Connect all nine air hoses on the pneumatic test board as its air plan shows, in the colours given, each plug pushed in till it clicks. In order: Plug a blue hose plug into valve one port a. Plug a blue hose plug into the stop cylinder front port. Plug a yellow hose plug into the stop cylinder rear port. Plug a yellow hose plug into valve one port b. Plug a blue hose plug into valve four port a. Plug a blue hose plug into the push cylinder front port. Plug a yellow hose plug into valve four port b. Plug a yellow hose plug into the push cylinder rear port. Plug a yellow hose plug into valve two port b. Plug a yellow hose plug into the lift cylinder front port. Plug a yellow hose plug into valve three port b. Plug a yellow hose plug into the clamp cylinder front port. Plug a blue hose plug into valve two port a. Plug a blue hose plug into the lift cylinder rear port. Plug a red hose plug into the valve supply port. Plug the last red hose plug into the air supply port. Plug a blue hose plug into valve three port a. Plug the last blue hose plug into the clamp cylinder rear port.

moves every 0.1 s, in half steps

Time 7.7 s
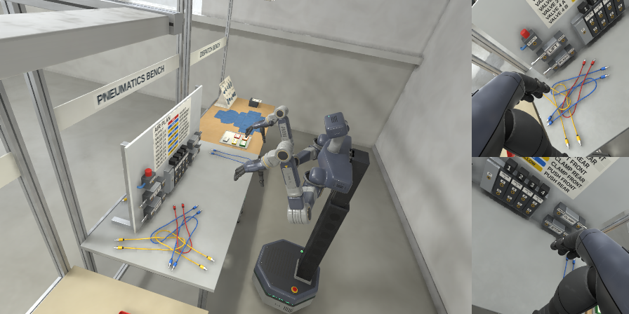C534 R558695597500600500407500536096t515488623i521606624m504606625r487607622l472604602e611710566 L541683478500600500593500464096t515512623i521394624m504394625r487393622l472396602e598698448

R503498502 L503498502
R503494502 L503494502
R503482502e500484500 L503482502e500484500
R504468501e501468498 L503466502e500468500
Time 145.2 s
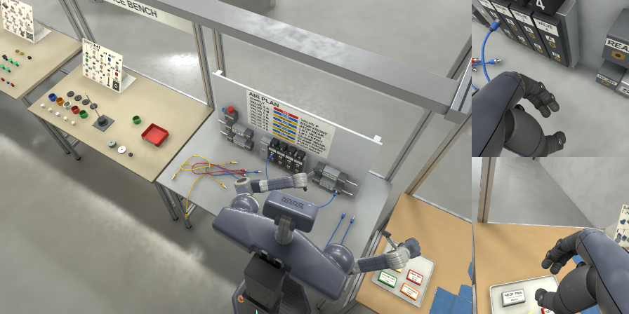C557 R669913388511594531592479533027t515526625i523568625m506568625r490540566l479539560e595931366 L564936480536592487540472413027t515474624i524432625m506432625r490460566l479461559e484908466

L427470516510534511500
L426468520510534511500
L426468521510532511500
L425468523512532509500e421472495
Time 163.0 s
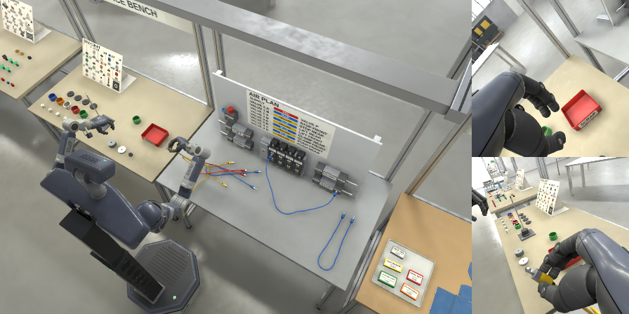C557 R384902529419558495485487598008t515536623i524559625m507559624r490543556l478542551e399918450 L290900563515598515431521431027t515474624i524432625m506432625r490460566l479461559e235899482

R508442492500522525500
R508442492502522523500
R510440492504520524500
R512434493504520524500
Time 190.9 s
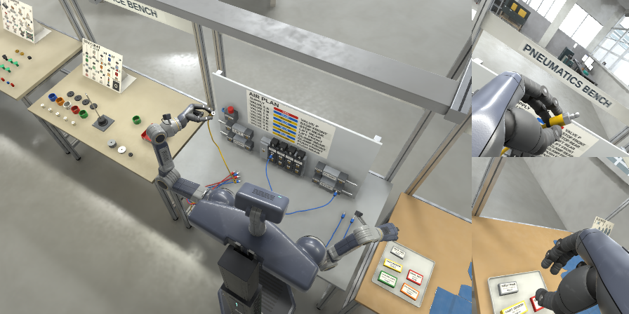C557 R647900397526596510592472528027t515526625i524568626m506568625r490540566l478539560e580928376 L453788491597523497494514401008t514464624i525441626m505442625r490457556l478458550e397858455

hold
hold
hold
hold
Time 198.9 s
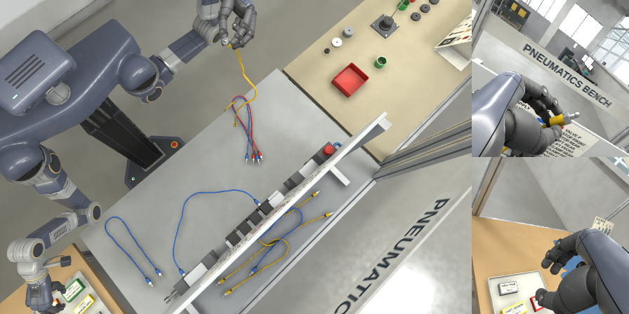C576 R354756192502596472503472404027t515526625i524568626m506568625r490540566l478539560e351784262 L496644354471523407406514533008t514464624i525441626m505442625r490457556l478458550e476714418

hold
hold
hold
hold
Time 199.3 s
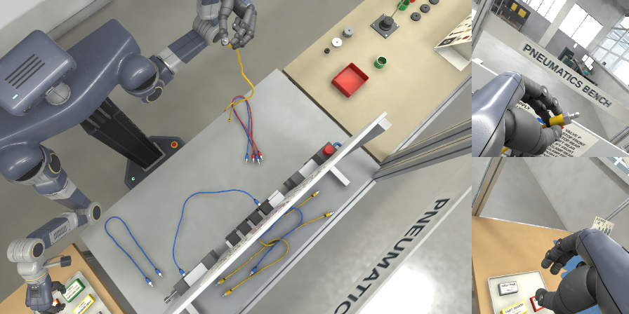C576 R354756192502596472503472404027t515526625i524568626m506568625r490540566l478539560e351784262 L496644354471523407406514533008t514464624i525441626m505442625r490457556l478458550e476714418

hold
hold
hold
hold
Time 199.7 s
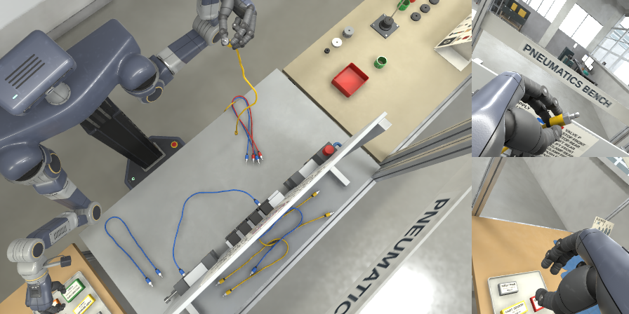C576 R354756192502596472503472404027t515526625i524568626m506568625r490540566l478539560e351784262 L496644354471523407406514533008t514464624i525441626m505442625r490457556l478458550e476714418

hold
hold
hold
hold
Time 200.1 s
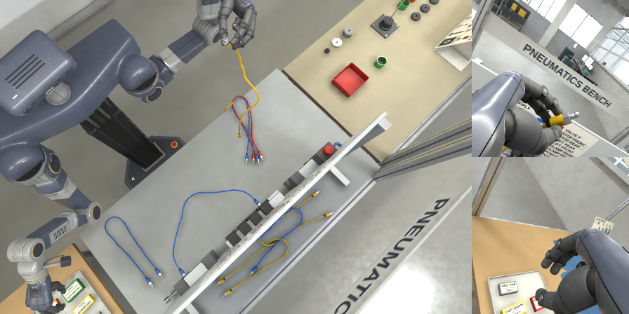C576 R354756192502596472503472404027t515526625i524568626m506568625r490540566l478539560e351784262 L496644354471523407406514533008t514464624i525441626m505442625r490457556l478458550e476714418

hold
hold
hold
hold
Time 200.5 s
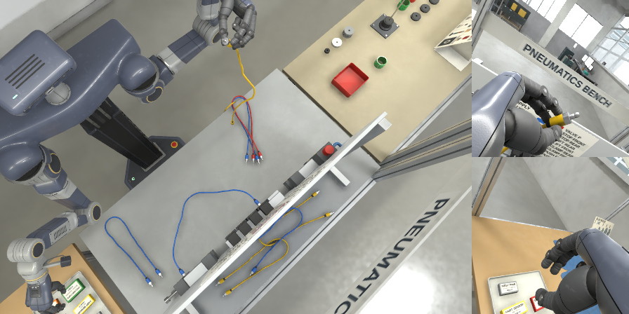C576 R354756192502596472503472404027t515526625i524568626m506568625r490540566l478539560e351784262 L496644354471523407406514533008t514464624i525441626m505442625r490457556l478458550e476714418

hold
hold
hold
hold
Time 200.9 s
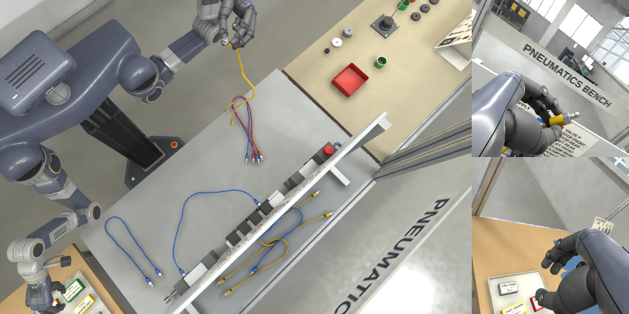C576 R354756192502596472503472404027t515526625i524568626m506568625r490540566l478539560e351784262 L496644354471523407406514533008t514464624i525441626m505442625r490457556l478458550e476714418

hold
hold
hold
hold
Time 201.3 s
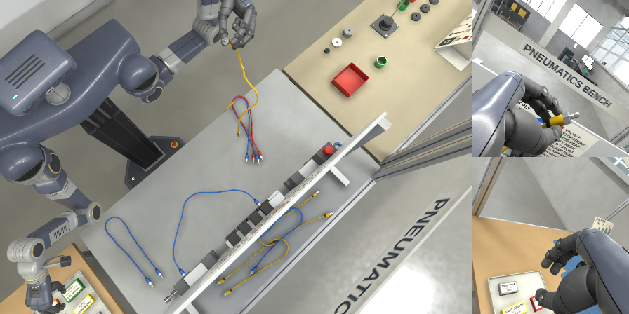C576 R354756192502596472503472404027t515526625i524568626m506568625r490540566l478539560e351784262 L496644354471523407406514533008t514464624i525441626m505442625r490457556l478458550e476714418

hold
hold
hold
hold
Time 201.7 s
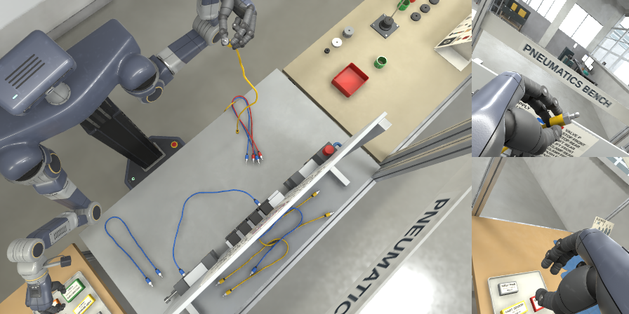C576 R354756192502596472503472404027t515526625i524568626m506568625r490540566l478539560e351784262 L496644354471523407406514533008t514464624i525441626m505442625r490457556l478458550e476714418

hold
hold
hold
hold
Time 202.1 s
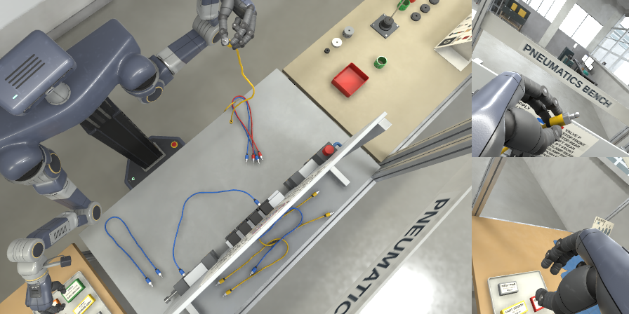C576 R354756192502596472503472404027t515526625i524568626m506568625r490540566l478539560e351784262 L496644354471523407406514533008t514464624i525441626m505442625r490457556l478458550e476714418

L478504486496514498500
L458510472494528496500
L452514468492534496500
L452514468492536498500
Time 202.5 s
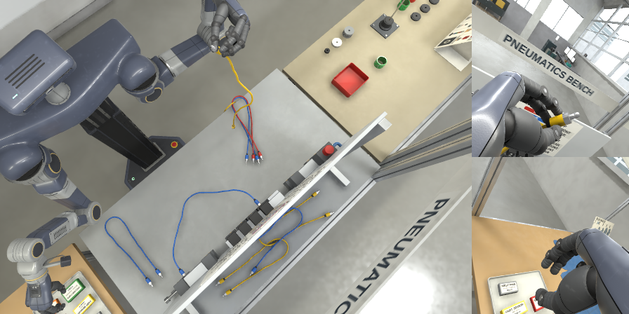C576 R354756192502596472503472404027t515526625i524568626m506568625r490540566l478539560e351784262 L489646349456520412413517547008t514464624i525441626m505442625r490457556l478458550e480718413

L452512468492536498500
L452512468492534498500e524530462
L452512468492534500500e522526462
L450512468492534500500e522528458
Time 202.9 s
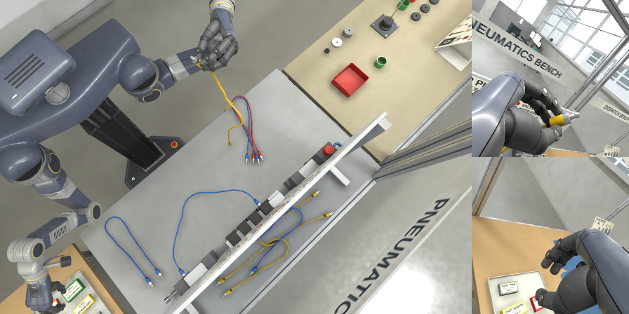C576 R354756192502596472503472404027t515526625i524568626m506568625r490540566l478539560e351783263 L478649342435515426429521567008t514464624i525441626m505442625r490457556l478458550e486725405

L450516466492534500500e522530452
L450518462494534500500e522532446
L446528456496534500500e518538446
L442538452496534502500e512544446
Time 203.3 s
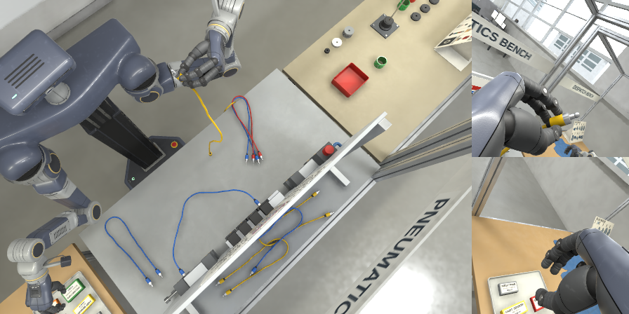C576 R354756192502596472503472404027t515526625i524568626m506568625r490540566l478539560e351783263 L467653334418512444448524582008t514464624i525441626m505442625r490457556l478458550e490732393

L442550450500530502500e504552452
L444560448504522500500
L448568450508516498500
L454572452510512498500
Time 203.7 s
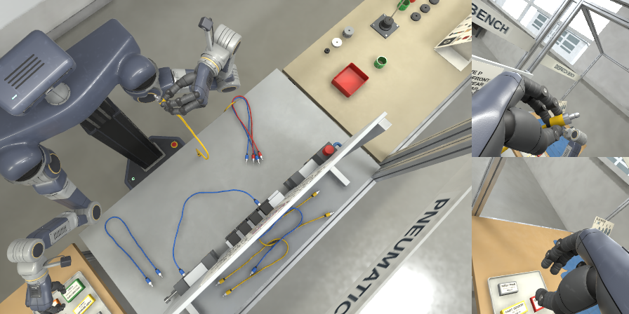C576 R354756192502596472503472404027t515526625i524568626m506568625r490540566l478539560e351783263 L456664325410512459462523590008t514464624i525441626m505442625r490457556l478458550e490743384

L456574452512508498500
L458574452512506498500
L460574452512506496500
L460576452512506496500e480540484
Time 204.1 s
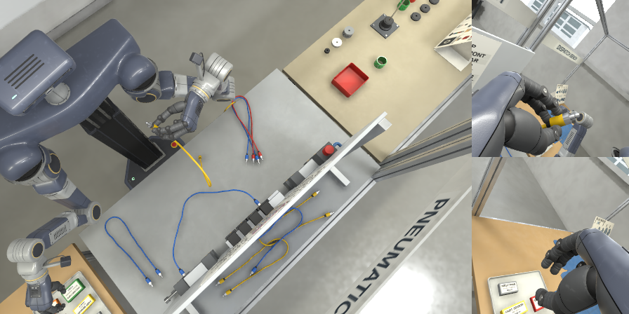C576 R354756192502596472503472404027t515526625i524568626m506568625r490540566l478539560e351783263 L445683313407517467470514594008t514464624i525442625m505442625r490457556l478458550e486754379

L458576454512506496500e478540486
L458574454512506496500e478536482
L460574454512506494500
L460576452510506494500
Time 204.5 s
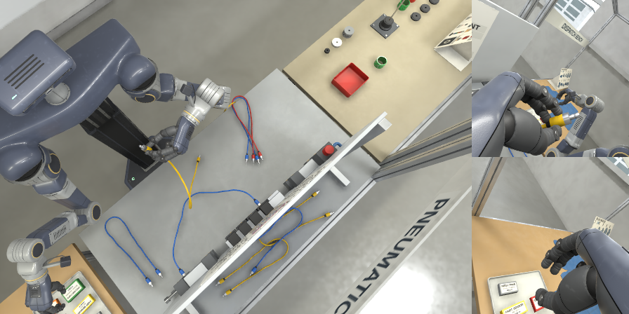C576 R354756192503596472503472404027t515526625i524568626m506568625r490540566l478539560e351783263 L437700302406522474475506597008t514464624i525442625m505442625r490457556l478458550e481762375

L458576452510504496500
L458574454512506496500
L460574454512506494500
L460576452512506494500e478524484
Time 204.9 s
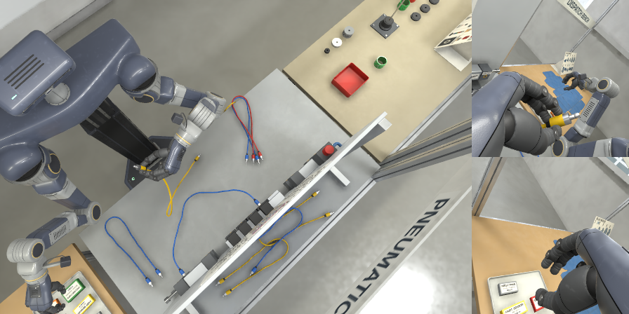C576 R354756191503596472503472404027t515526625i524568626m506568625r490540566l478539560e351783263 L428717292405527481480499598008t514464624i525442625m505442625r490457556l478458550e474770370

L460576452512506494500e478520484
L460576454512506494500e478520482
L462576454512504494500e480518482
L466576452512502494500e482516482
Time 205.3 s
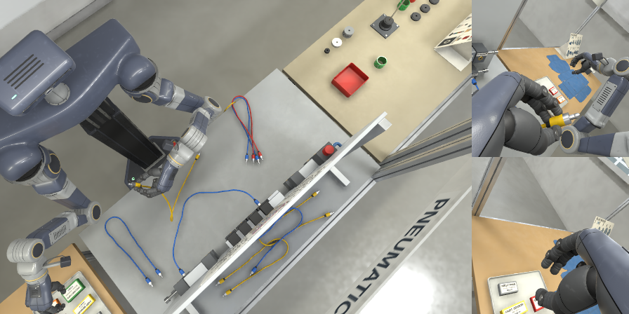C576 R354756191503596472503472404027t515526625i524568626m506568625r490540566l478539560e351783263 L419734281406531489485491598008t514464624i525442625m505442625r490457556l478458550e469775366

L472578452512494492500e482514486
L480576456512486490500
L492564466512478488500
L504550476512474490500
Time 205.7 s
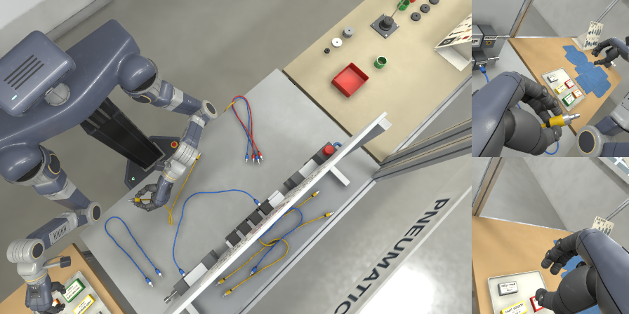C576 R354756191503596473503472404027t515526625i524568626m506568625r490540566l478539560e351783262 L414751271409539484476483596008t514464624i525442625m505442625r490457556l478458550e464778364

L512536484510470490500
L516526490510470492500
L518524492510470492500
L518524492510470492500
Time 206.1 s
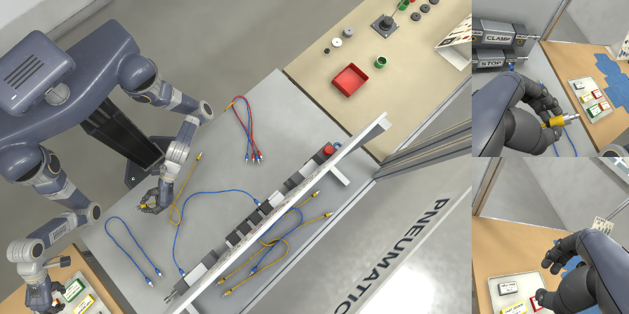C576 R354756191503596472503472404027t515526625i524568626m506568625r490540566l478539560e351783262 L417757268416545470458478588008t514464624i525442625m505442625r490457556l478458550e460781365

L518522492510472494500
L516522492510472494500
L516524492510472496500e490504496
L516522492510472496500e492504494
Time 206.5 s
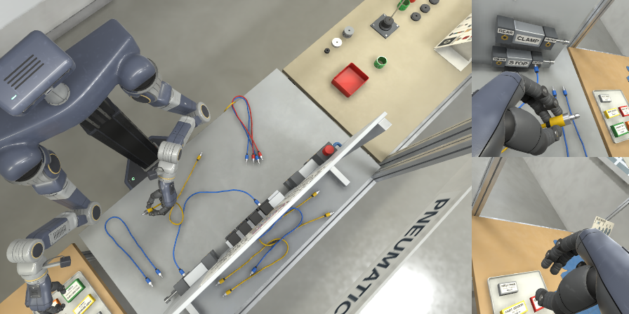C576 R354756191503596473503472404027t515526625i524568626m506568625r490540566l478539560e351783263 L422764264427552455437474573008t514464624i525442625m505442625r490457556l478458550e457783365

L518522492510472496500e492504488
L516522492510472496500e494504484
L516524492510472498500e498502482
L514524490510472498500e500500480
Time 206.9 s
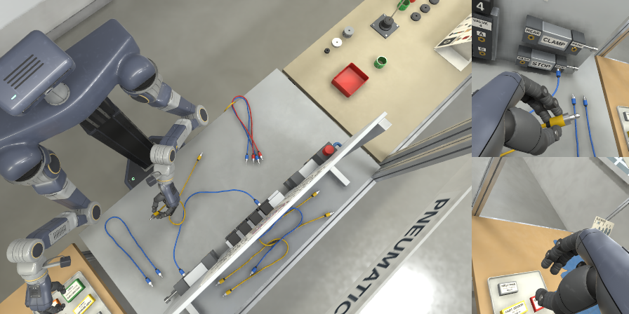C576 R354756191503596472503472404027t515526625i524568626m506568625r490540566l478539560e351783263 L426768262438557446424471558007t514464624i525442625m505442625r490457556l478458550e456783362

L516522490510472498500
L516522490510472500500
L516524492512474502500
L516522492512474502500
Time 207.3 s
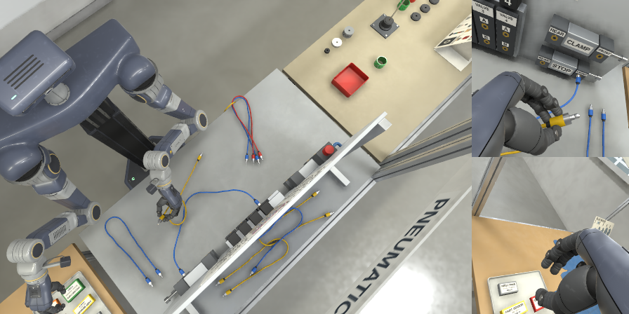C576 R354756191503596472503472404027t515526625i524568626m506568625r490540566l478539560e351783263 L430775259451562439413467536007t514464624i525442625m505442625r490457556l478458550e455783357

L516522490510474500500
L516524490510474502500
L516522490510472502500
L516522490510474502500
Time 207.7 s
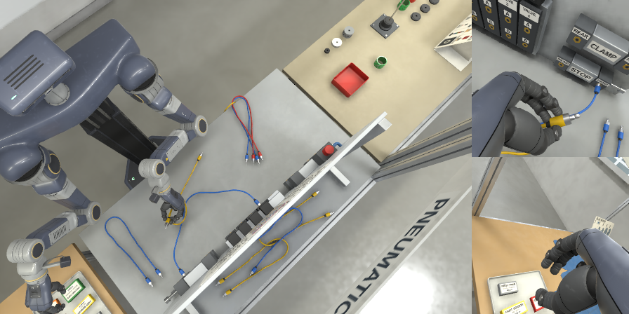C576 R354756191503596472503472404027t515526625i524568626m506568625r490540566l478539560e351783263 L435780256463567435408464514007t514464624i525442625m505442625r490457556l478458550e455782350

L516522490508474504500e506490472
L516522490508474506500
L516522490508474506500
L514520492508476504500
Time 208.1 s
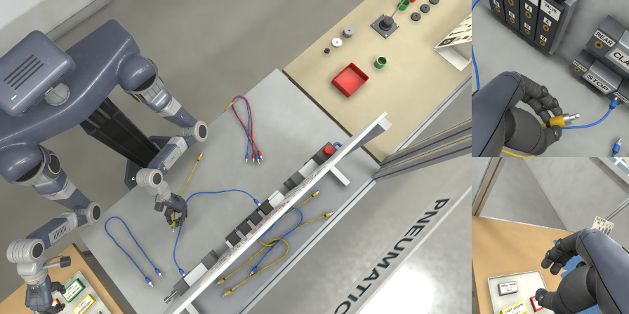C576 R354756191503596472503472404027t515526625i524568626m506568625r490540566l478539560e351783263 L439785253474570433409460494007t514464624i525442625m505442625r490457556l478458550e455780344

L508512496506486502500
hold
hold
hold
hold
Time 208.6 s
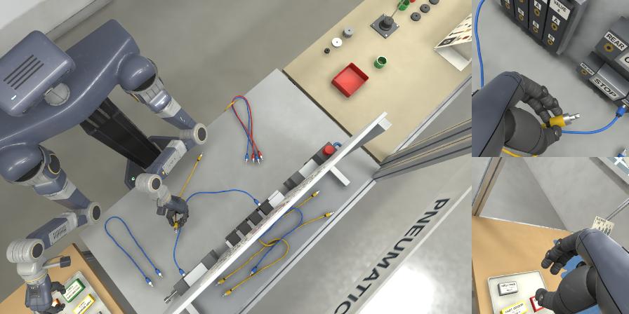C576 R354756191503596472503472404027t515526625i524568626m506568625r490540566l478539560e351783262 L440787252477571434410459487007t514464624i525442625m505442625r490457556l478458550e455780342

hold
L502500504
hold
hold
hold
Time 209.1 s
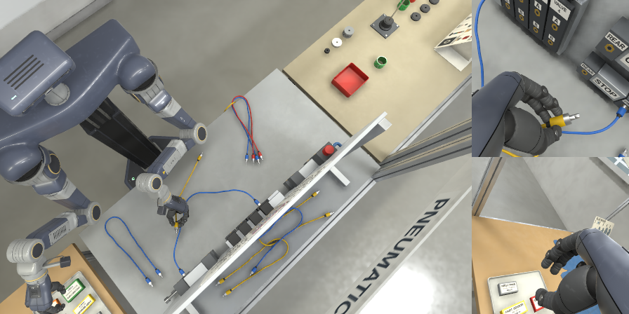C576 R354756191503596473503472404027t515526625i524568626m506568625r490540566l478539560e351783262 L440787252477571434410459487007t514464624i525442625m505442625r490457556l478458550e455780343

L508510498502488504500
L514520492504478506500
L516522490506474506500
L516522490508474508500
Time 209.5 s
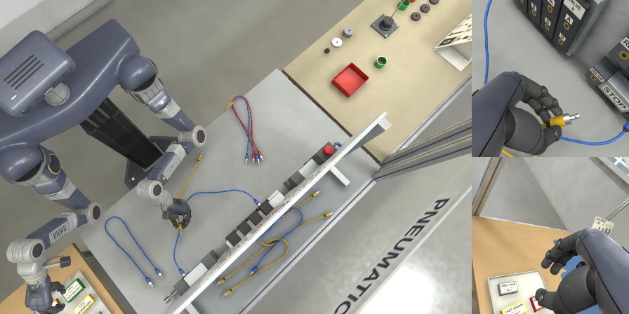C576 R354756191503596472503472404027t515526625i524568626m506568625r490540566l478539560e351783262 L443791250484573433414457474007t514464624i525442625m505442625r490457556l478458550e454779340

L516522490506476508500
L518522490506476508500
L516522490504474508500
L518522490504474508500
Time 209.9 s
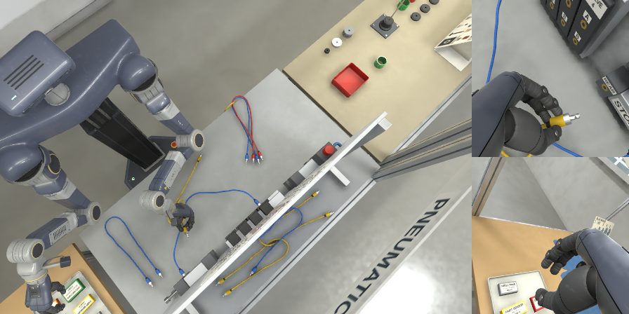C576 R354756191503596472503472404027t515526625i524568626m506568625r490540566l478539560e351783262 L447796247492575434423453456007t514464624i525442625m505442625r490457556l478458550e453778335

L520528486504478508500e502488480
L522538482506480510500
L530556476506488510500
L532568472508496510500
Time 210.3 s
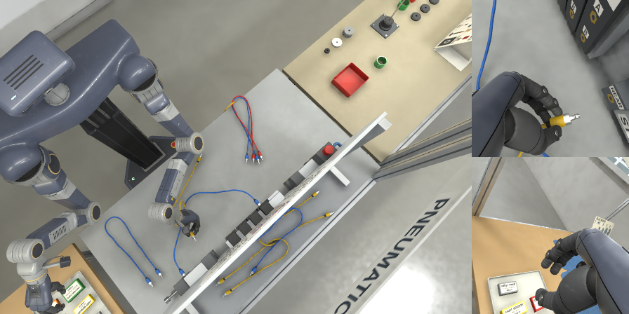C576 R354756191503596472503472404027t515526625i524568626m506568625r490540566l478539560e351783263 L452805243496578437434450444007t514464624i525442625m505442625r490457556l478458550e452776331

L528562476506502508500
L520544482504504504500
L510522492
hold
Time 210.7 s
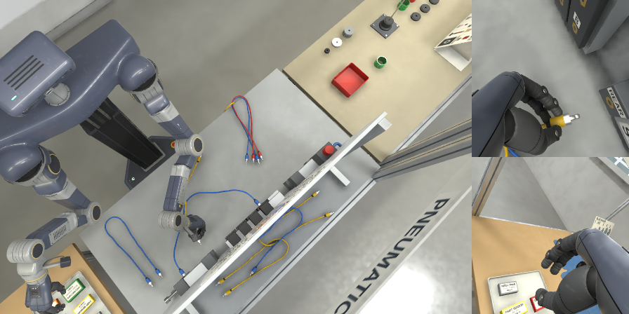C576 R354756191503596473503472404027t515526625i524568626m506568625r490540566l478539560e351783263 L457816238492580440435450443007t514464624i525442625m505442625r490457556l478458550e452774328

hold
hold
L516496490
L530494476
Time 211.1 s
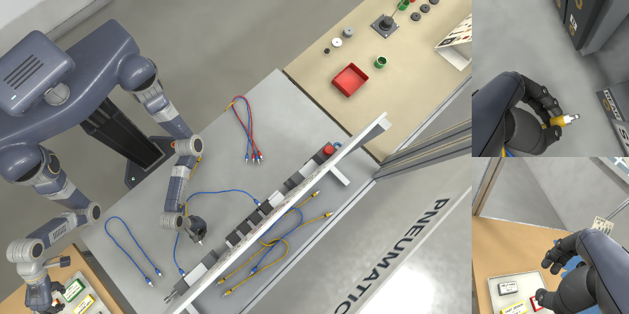C576 R353756191503596472503472404027t515526625i524568626m506568625r490540566l478539560e351783263 L458816237492580440435450443007t514464624i525442625m505442625r490457556l478458550e452774328

L530496472
L524498474e512476476
L520496480
L516496488
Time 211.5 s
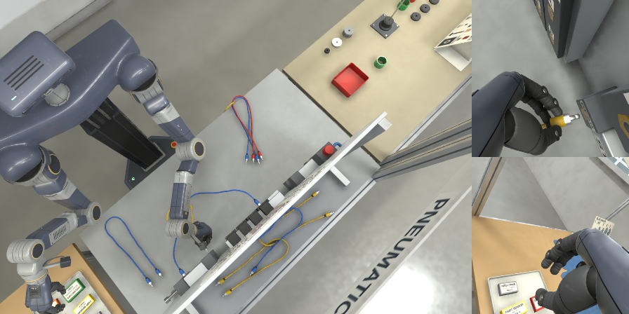C576 R354756191503596473503472404027t515526625i524568626m506568625r490540566l478539560e351783263 L464815231492580440435450442007t514464624i525443625m505442625r490457556l478458550e454769323

L510498492
L508498494
L506498498
L502498500
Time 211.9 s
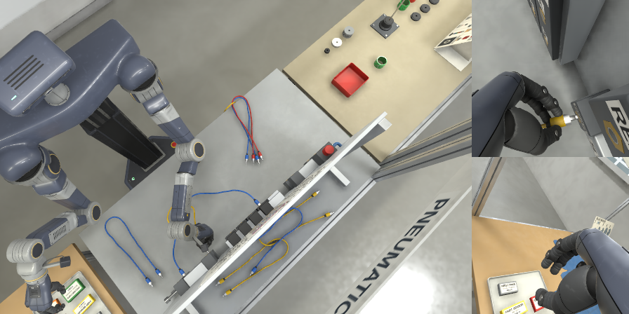C576 R354756191503596472503472404027t515526625i524568626m506568625r490540566l478539560e351783263 L465815229492580440435450443007t513464624i525443625m505442625r490457556l478458550e455768321

hold
hold
hold
hold
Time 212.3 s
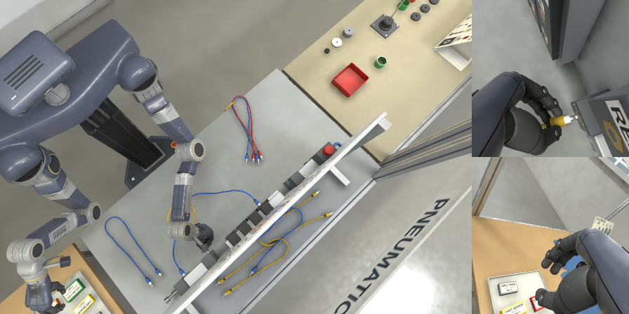C576 R354756191503596472503472404027t515526625i524568626m506568625r490540566l478539560e351783263 L465815229492580440435450443007t513464624i525443625m505442625r490457556l478458550e454768321

L502496500
L500494498
L500494496
L502494494
